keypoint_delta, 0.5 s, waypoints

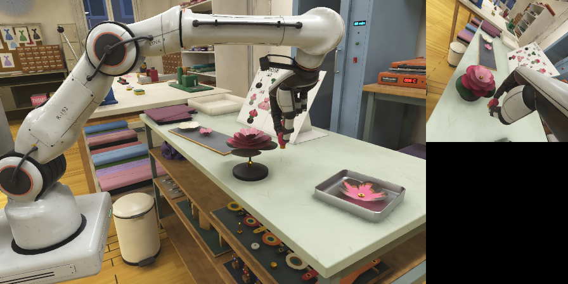R 180 252 737, 1 100 1, -14 0 99, 7, tips 22 47 176, 22 88 178, 10 62 91, -14 59 81, -31 59 73. Base. Camera 398, -2 34 94, 100 6 0

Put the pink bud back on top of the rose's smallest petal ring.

R449444535500500509488500489t501509498i501493498m500502499r500502499l501500500 B500500500
